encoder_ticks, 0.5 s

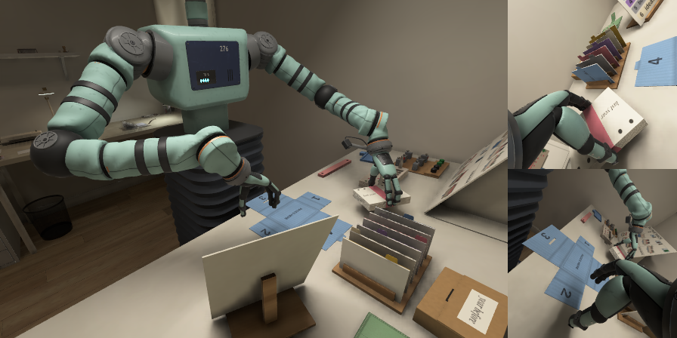R joints 31 49 -47 112 86 -66 -6, 377 -124 93, 0 0 -100, 26 97 0, 68, tips 13 -1 105, 18 79 105, 4 80 105. L joints 39 40 -44 80 68 -56 17, 546 190 62, 0 0 -100, -83 55 0, 79, tips 12 6 104, 18 -87 105, 3 -84 106. Torso joints 335. Base. Camera 749 -455 422, -69 60 -41, 68 73 -6
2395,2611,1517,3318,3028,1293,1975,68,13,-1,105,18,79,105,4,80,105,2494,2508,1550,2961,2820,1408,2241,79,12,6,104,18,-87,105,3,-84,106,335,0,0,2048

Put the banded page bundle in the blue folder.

2395,2611,1517,3318,3028,1293,1975,68,13,-1,105,18,79,105,3,81,105,2526,2508,1513,2960,3119,1341,1823,64,13,-20,105,17,-73,108,3,-73,106,335,0,0,2048
